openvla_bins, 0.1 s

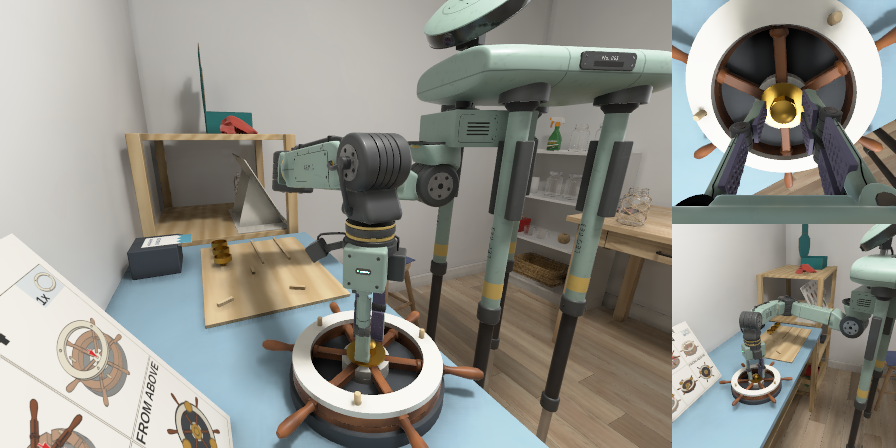R 42 161 437, -1 96 27, 26 -26 93, 37. Base. Camera 1144, 0 -96 -28

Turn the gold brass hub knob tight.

128 128 128 128 88 117 80 128 128 128
